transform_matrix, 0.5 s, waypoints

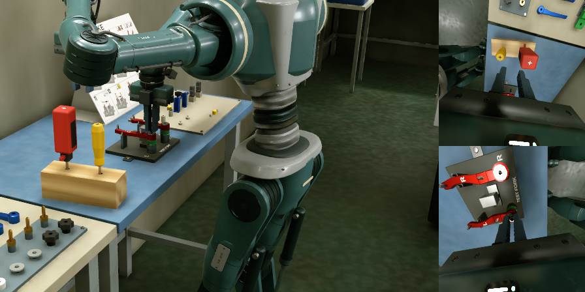R 334 40 82, 0 0 -100, -99 -17 0, 9. L 314 328 276, 0 0 -100, 99 16 0, 25. Base. Camera -663 1384 734, 46 -80 -39, -86 -52 4
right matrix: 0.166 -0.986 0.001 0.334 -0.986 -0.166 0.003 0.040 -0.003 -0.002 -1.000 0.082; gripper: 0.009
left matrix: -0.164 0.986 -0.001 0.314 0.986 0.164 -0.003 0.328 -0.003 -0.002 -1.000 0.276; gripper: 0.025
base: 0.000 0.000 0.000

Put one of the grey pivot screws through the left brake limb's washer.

right matrix: 0.166 -0.986 0.000 0.334 -0.986 -0.166 0.008 0.040 -0.008 -0.001 -1.000 0.081; gripper: 0.019
left matrix: -0.159 0.987 -0.001 0.314 0.987 0.159 0.000 0.328 0.000 -0.001 -1.000 0.276
base: 0.000 -0.001 0.001
